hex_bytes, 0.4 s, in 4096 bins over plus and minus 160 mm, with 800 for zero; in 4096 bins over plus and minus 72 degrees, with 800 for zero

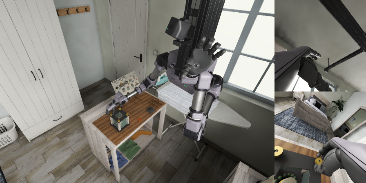R -270 1149 1107, -4 100 -2, -89 -4 -44, 22, tips 15 27 124, 22 65 125, 5 64 125, -11 40 66, -27 38 60. L 171 195 415, -43 -25 -87, -40 92 -7, 96, tips 15 12 123, 26 -105 124, 5 -106 125, -16 -106 122, -40 -102 103. Base. Camera 1322, 0 61 79, 100 0 0

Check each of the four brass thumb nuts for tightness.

800800800800800800D758068387E97ED7A97F68007DB7EC800800800800800800800800800800800800000800800800800800800800800800800800800800800800800800800
